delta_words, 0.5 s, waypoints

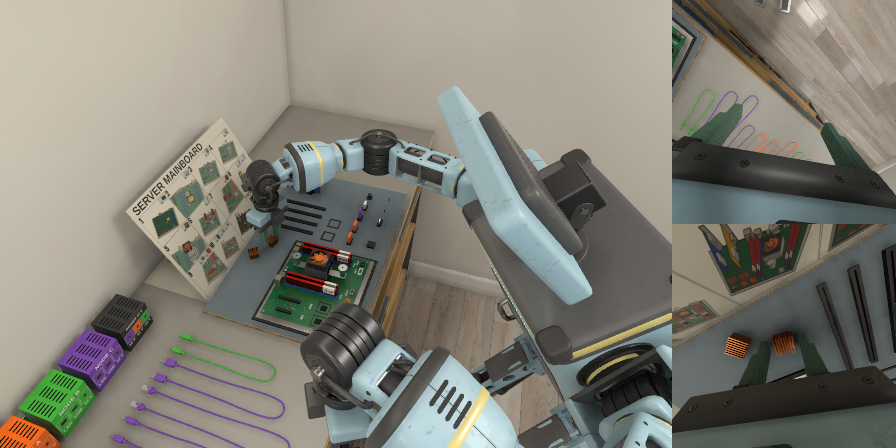R -176 915 900, 0 100 0, 55 0 83, 40. L 10 647 269, 0 100 0, 18 0 -98, 110. Base. Camera 947, 0 69 72, 100 0 0

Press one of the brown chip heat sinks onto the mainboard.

R down 4 tipaway 0 close 25 L right 0 tipaway 0 B500500500
